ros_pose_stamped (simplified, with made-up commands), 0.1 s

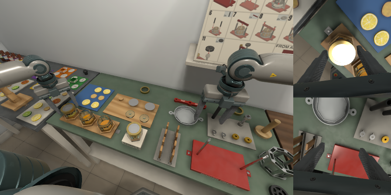R 502 -121 158, 0 0 -100, 15 -99 0, 93. L 380 583 83, 0 -1 -100, 83 -56 0, 79. Base. Head 20 45. Camera 131 30 587, 66 24 -71, 34 -94 0
right_pose: {position: {x: 0.5018, y: -0.1209, z: 0.1579}, orientation: {x: 0.997, y: 0.075, z: 0.000, w: 0.001}}
right_gripper: {position: 0.0931}
left_pose: {position: {x: 0.3800, y: 0.5826, z: 0.0826}, orientation: {x: 0.883, y: 0.469, z: -0.001, w: 0.002}}
left_gripper: {position: 0.0790}
base: {forward: 0.0000, left: 0.0000, turn_left: 0.000}
head: {pan: 0.348, tilt: 0.785}

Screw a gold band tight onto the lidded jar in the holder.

right_pose: {position: {x: 0.5018, y: -0.1211, z: 0.1580}, orientation: {x: 0.997, y: 0.075, z: 0.000, w: 0.000}}
left_pose: {position: {x: 0.3803, y: 0.5823, z: 0.0823}, orientation: {x: 0.884, y: 0.468, z: -0.001, w: 0.003}}
left_gripper: {position: 0.0590}
